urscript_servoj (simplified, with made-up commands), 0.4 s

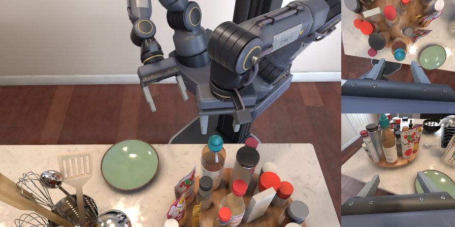R joints -6 25 28 112 43 15 -83, 438 104 195, 31 80 -51, 93 -36 0, 90. L joints 5 19 13 60 -25 103 -128, 475 311 306, 0 0 -100, 77 -64 0, 62. Torso joints 527. Camera 820 530 850, -42 -47 -78, -72 70 -3
right: servoj([-0.1057, 0.4280, 0.4885, 1.9577, 0.7585, 0.2532, -1.4568])
right: rq_move(46)
left: servoj([0.0942, 0.3272, 0.2279, 1.0509, -0.4285, 1.7920, -2.2357])
left: rq_move(112)
set_torso([0.527])

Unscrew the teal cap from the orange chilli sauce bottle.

right: servoj([0.2297, 0.7358, 0.7828, 1.8844, 0.8966, 0.3195, -1.9614])
left: servoj([0.1301, 0.3346, 0.2794, 1.0652, -0.4438, 1.7751, -2.5888])
